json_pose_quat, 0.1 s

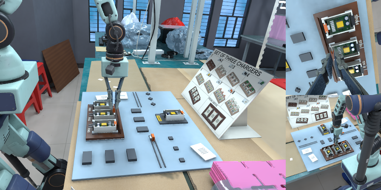R 385 56 89, 1 0 -100, -100 3 -1, 8. Base. Camera 290 -722 489, 24 88 -41, 97 -23 8
{"arm": {"position": [0.385, 0.056, 0.089], "rotation": [0.002, -0.695, 0.719, -0.002], "gripper": 0.008}, "base": [0.000, 0.000, 0.000]}

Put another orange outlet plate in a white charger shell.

{"arm": {"position": [0.385, 0.056, 0.088], "rotation": [0.003, -0.695, 0.719, -0.001], "gripper": 0.005}}
